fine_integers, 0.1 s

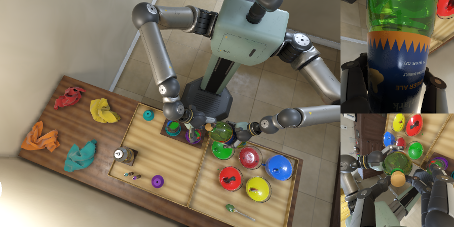R 562 -35 430, -12 67 -73, 34 -66 -67, 23, tips 0 -19 144, 23 78 145, 0 21 146, -23 78 145. L 548 78 288, 26 -49 -83, 94 31 11, 81, tips 0 50 148, 23 -50 147, 0 -49 147, -23 -47 147. Base. Camera 769 -135 1232, -25 -10 -96, -33 94 -1
56224,-3460,42966,-23391,-4757,-250,2273,0,-1938,14392,2303,7833,14504,0,2105,14601,-2303,7779,14475,54802,7787,28782,15498,20734,-3347,8111,0,5011,14753,2303,-5022,14716,0,-4871,14709,-2303,-4731,14684,0,0,0

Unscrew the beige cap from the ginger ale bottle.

56160,-3694,43184,-23388,-4706,-237,785,0,1642,12211,2303,7797,14521,0,-3184,10659,-2303,7742,14491,54602,7902,29327,15559,20790,-3302,6613,0,1842,14561,2303,-2813,14506,0,-2572,14490,-2303,-2433,14475,-5,3,5
